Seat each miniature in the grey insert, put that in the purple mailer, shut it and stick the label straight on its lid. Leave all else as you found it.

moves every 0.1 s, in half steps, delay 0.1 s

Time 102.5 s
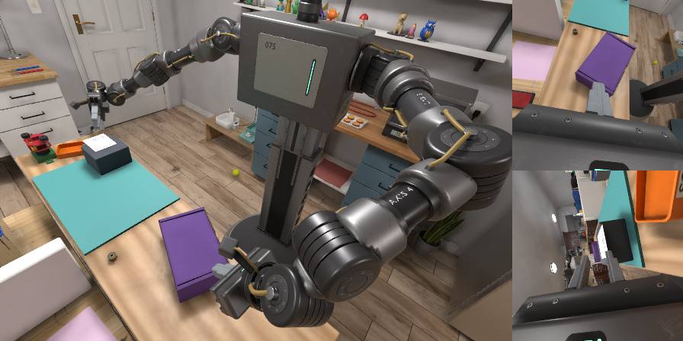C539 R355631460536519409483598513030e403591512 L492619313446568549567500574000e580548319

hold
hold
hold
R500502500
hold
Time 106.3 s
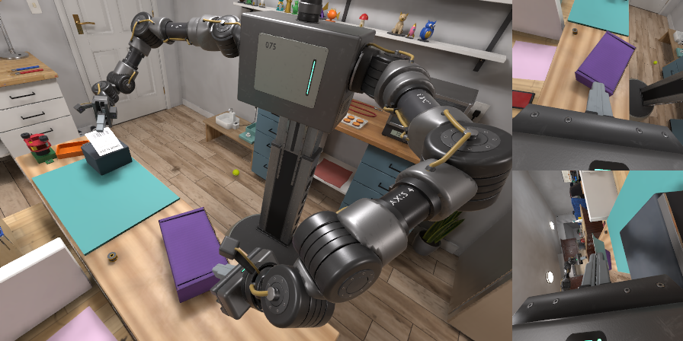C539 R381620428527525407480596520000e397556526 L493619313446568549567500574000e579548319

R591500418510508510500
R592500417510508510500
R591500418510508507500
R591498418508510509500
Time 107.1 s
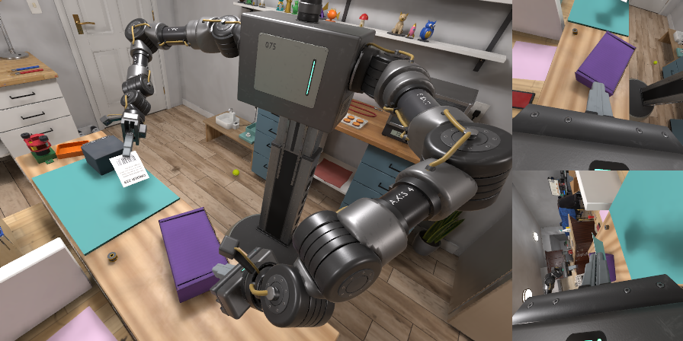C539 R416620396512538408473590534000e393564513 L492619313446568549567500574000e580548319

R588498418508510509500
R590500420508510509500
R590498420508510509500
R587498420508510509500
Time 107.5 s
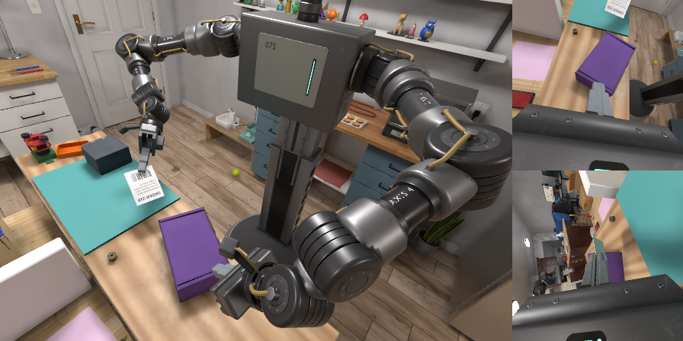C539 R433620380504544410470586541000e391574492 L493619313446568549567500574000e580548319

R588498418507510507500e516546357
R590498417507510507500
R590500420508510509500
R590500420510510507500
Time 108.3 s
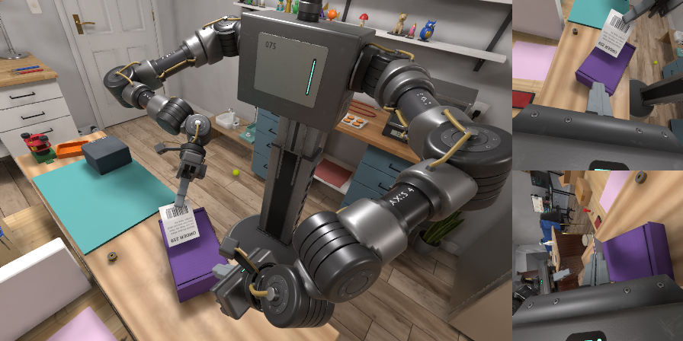C539 R468619348487552416467578553000e408584436 L493619312446568549567500574000e579548319

R541504465506506503500e581576454
R521502482e552550476
R510502490e527524487
Re508510497
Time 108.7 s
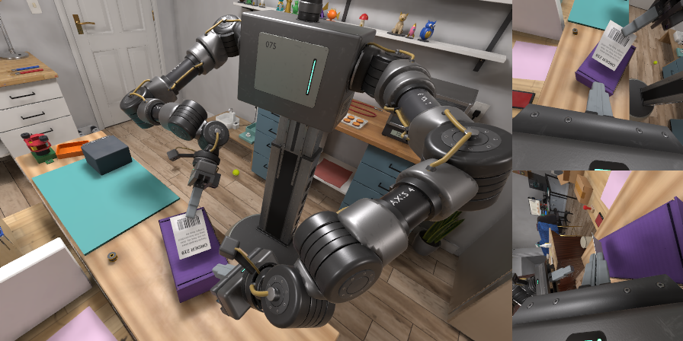C539 R472620345485554417468577555000e420594429 L493619313446568549567500574000e579548319

R500502500
hold
hold
hold
R503508503 L494504508
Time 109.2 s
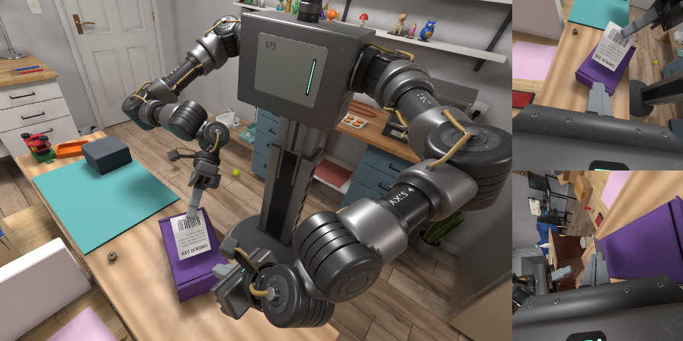C539 R472620345485554417468577556000e420594429 L493619313446568549567500574000e580548319

R504520504501500501500 L489512520
R504536510 L479520535
R501546513 L471526545500502500500
R496550518 L464530552
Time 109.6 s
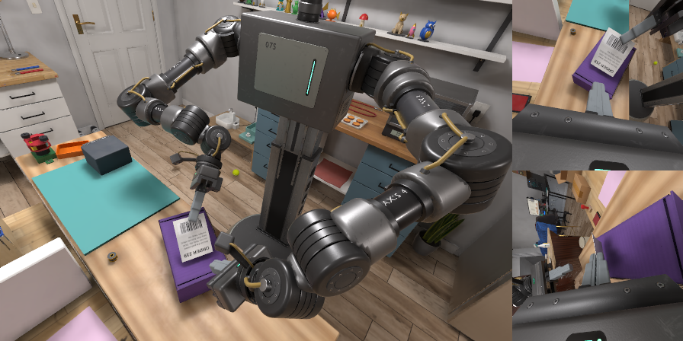C539 R473626346484554417468576556000e416586427 L489622318446568550567500574000e579551319

R491548520 L463532554
R490542518500500500500e497426466 L464534555
R491536514 L466532551499500501500
R494526511 L467532546
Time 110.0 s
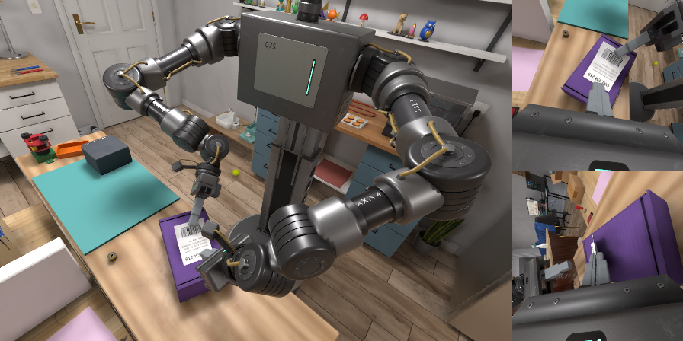C539 R471634349484554417468577556000e415571421 L482629328446568550568500573000e575556320

R497518508 L472534539
L476534532
L479532527
L486526517
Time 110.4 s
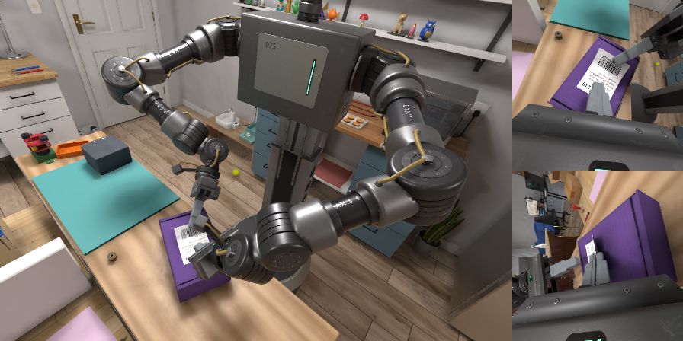C539 R470636350484554417468576556000e415569419 L476636335446568550568500573000e571561322

L493520510
L499520504
L499520501
L500518500
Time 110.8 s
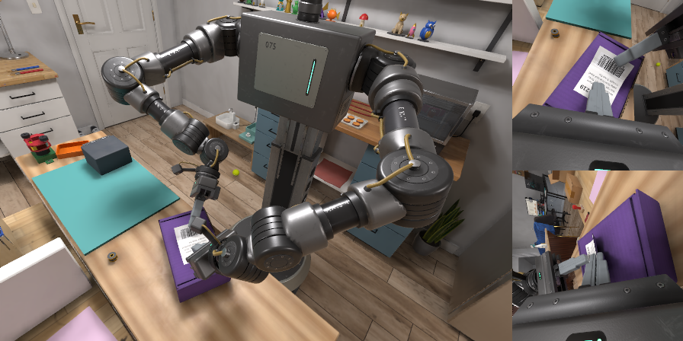C539 R470636350484554417468576556000e415569419 L476640336446568550568500573000e569564323

L500512500
L500510500499500499500
hold
hold
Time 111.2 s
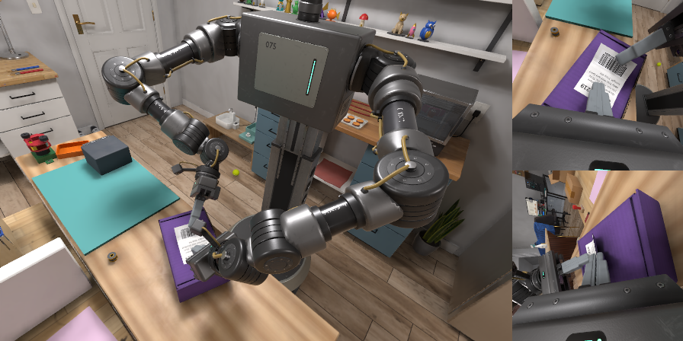C539 R471636350484554417468576556000e415569419 L476640336446568549568501573000e569564323

L503508500
hold
R499500501500500500513
hold
hold
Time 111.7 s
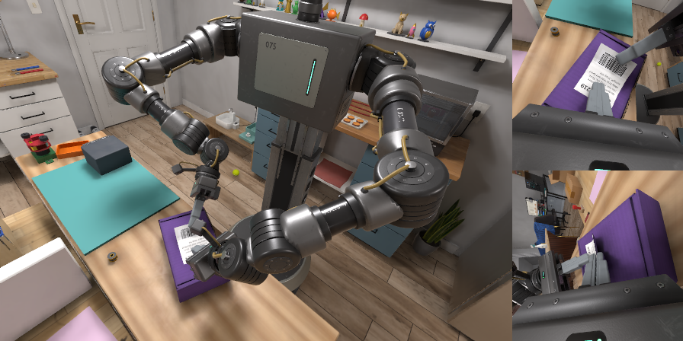C539 R470636350484554417467576556000e416568419 L476640336446568549568501573000e569564323

hold
hold
hold
R501498501
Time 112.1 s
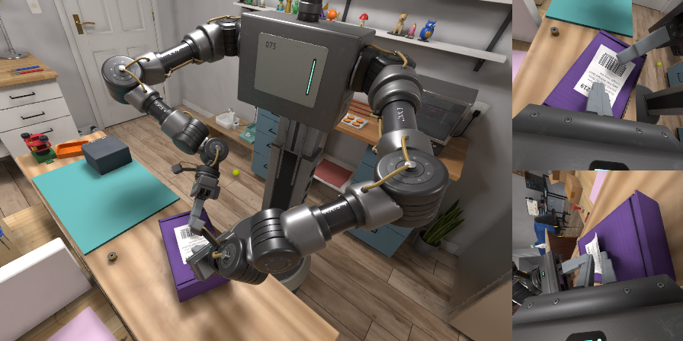C539 R470636351484554417467576556013e415568419 L476640336446568549568501573000e569564323

R503494508
R503488520
R504480533
R507472541
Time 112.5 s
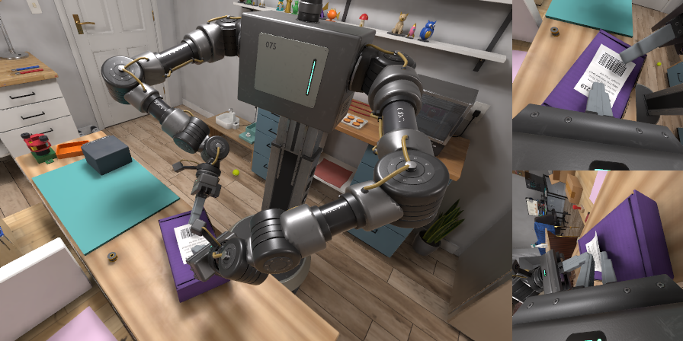C539 R471634353484554417468576556013e414569421 L476640336446568549568501573000e569564323

R510468547
R511464554
R512454558e480574568
R511450554500500500540e486572565
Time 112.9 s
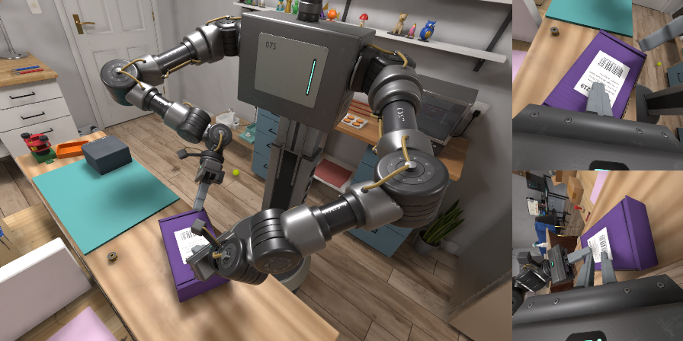C539 R473628363484554417467576556013e410578430 L476640336446568549568501573000e569564323

R505456542500500500540e491546545
R504468524500500500540e496512516
R503484508500500500540e500502503
R501496499500500500540e501498499
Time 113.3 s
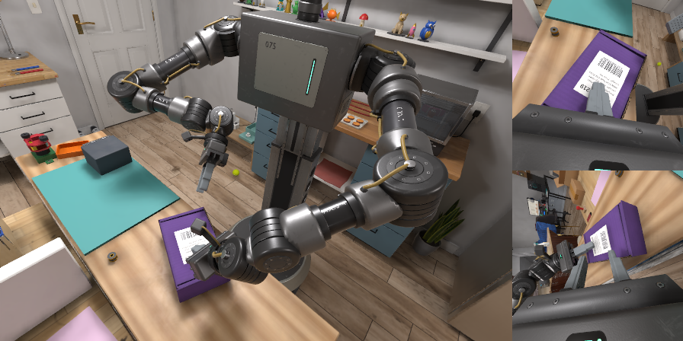C539 R474620371484554418468576556061e408584437 L476640336446568549568501573000e569564323

R500500497499500501540e499498499
R499500499499500501535e500498497
R499500499500500500500e501500499
hold
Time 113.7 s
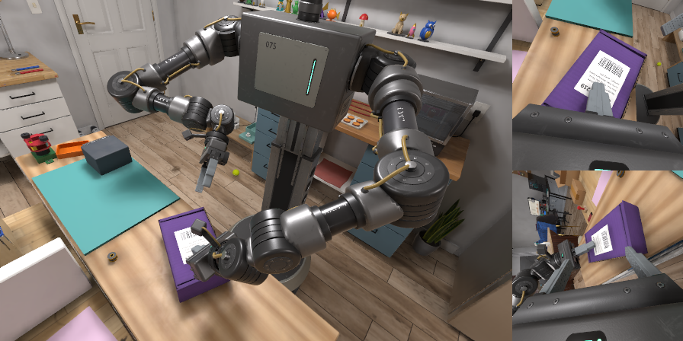C539 R474620371484554417467576556110e408584436 L476640336446568549568501573000e569564323

hold
hold
L501502501
L499496504
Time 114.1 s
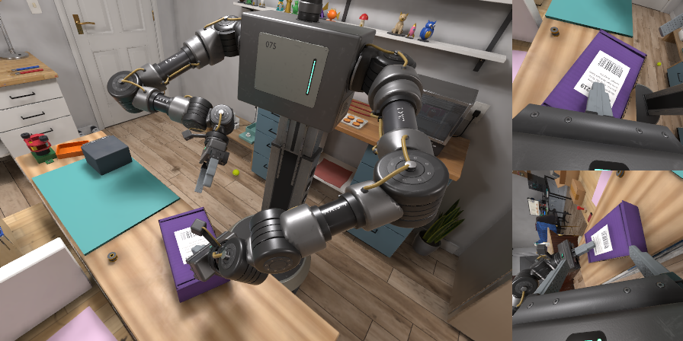C539 R474620370484554417467576556110e408584436 L476640336446568549568501573000e569564323

L491490517
L483486531
L481494541
L481506538
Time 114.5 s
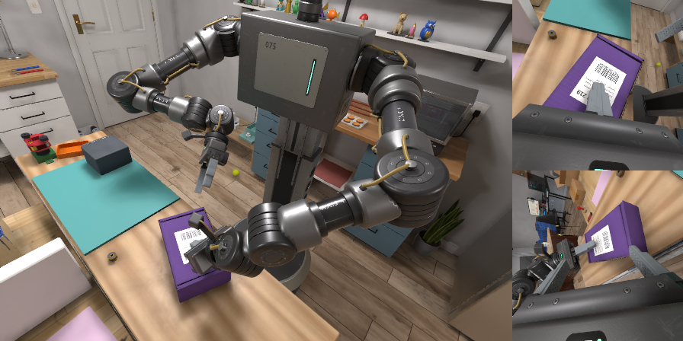C539 R474620370484554417467576556110e408584436 L473638341446569549568500573000e568564323

L487514527
R500500500 L493514513
hold
L501502501
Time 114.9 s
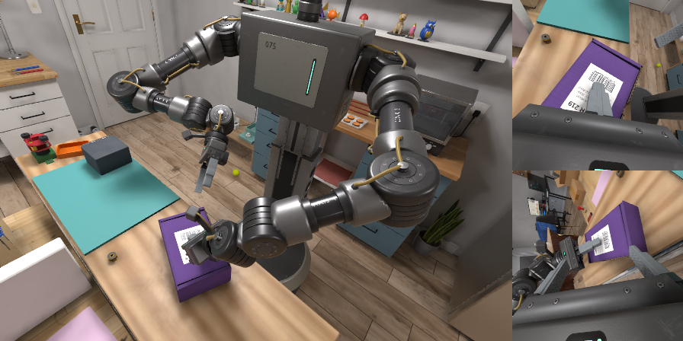C539 R474620370484554417467576556110e408584436 L471640345446568549568501573000e566565324

L499496507
L493488516
L483488528
L481496538
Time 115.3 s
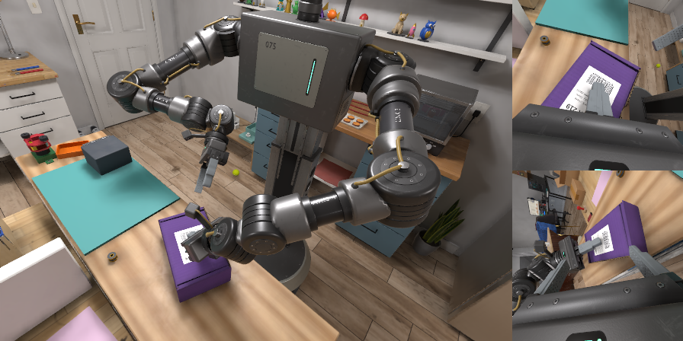C539 R474620370484554417467576556110e408584436 L470638347446568549568500573000e566565324

L484510532
L491516520
L496514507
L500508500
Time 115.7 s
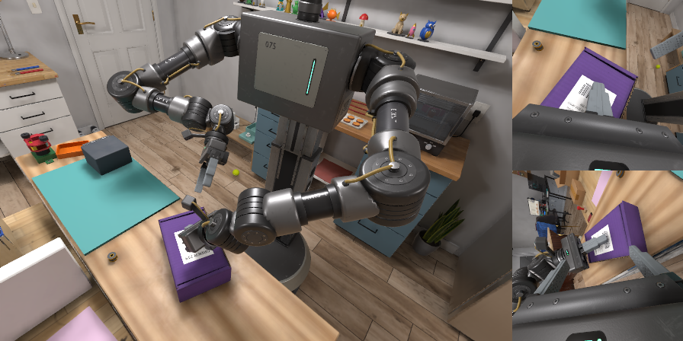C539 R474620370484554417467576556110e408584436 L468640352446568549568501573000e564567325

hold
hold
hold
L501500499
L503490497
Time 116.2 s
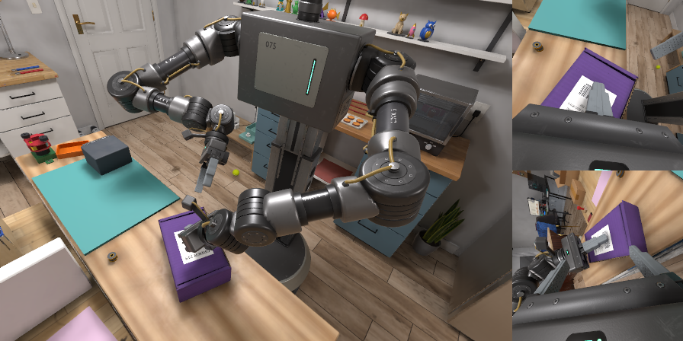C539 R474620370484554417467576556110e408584436 L468640352446568549568500573000e564567325

L510470487
L521448473500500500540
L537434452500500500540
L548432435500500500540
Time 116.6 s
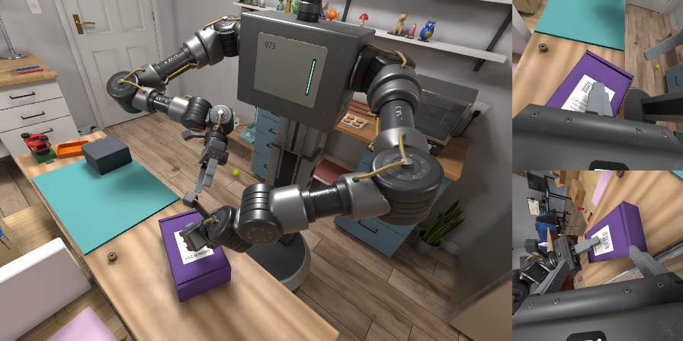C539 R474620370484554417467576556110e408584436 L471632347446568549568500574006e569561322

L560436421500500500540
L564446417500500500540e555448485
L570456414500500500540e554452489
L568462418500502500540
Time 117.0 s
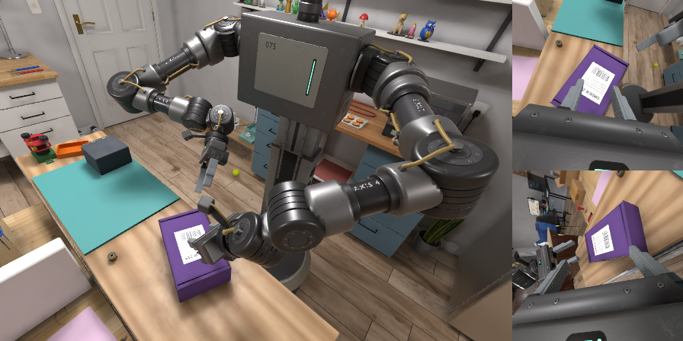C539 R474620370484554417467576556110e408585437 L484621331446568549568501574064e579551319

L554470435501502499540
L538482454501500499532
L520490475
hold
